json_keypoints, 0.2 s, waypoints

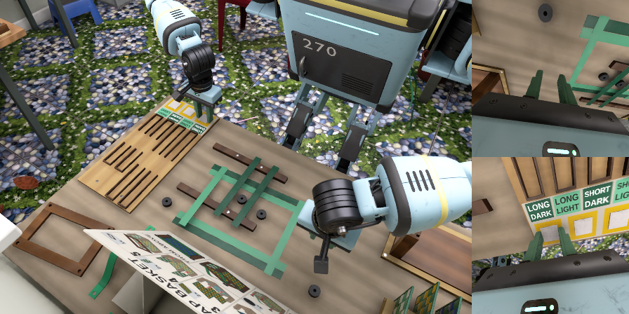R 290 -315 22, 0 0 -100, 0 -100 0, 31. L 511 168 85, -22 0 -97, 0 -100 0, 30. Base. Camera 881 183 758, -53 -34 -78, -54 84 0
{"right": {"points": [290.5, -315.7, 142.0, 290.2, -289.6, 22.1, 290.3, -341.0, 21.9]}, "left": {"points": [537.3, 168.1, 202.3, 510.7, 143.0, 85.3, 510.4, 193.4, 85.4]}, "base": [0.0, 0.0, 0.000]}

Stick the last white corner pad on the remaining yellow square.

{"right": {"points": [290.3, -315.8, 138.9, 290.1, -290.9, 19.0, 290.1, -339.7, 18.8]}, "left": {"points": [537.1, 168.1, 202.4, 510.6, 142.9, 85.4, 510.3, 193.4, 85.5]}, "base": [-0.2, -0.1, 0.000]}
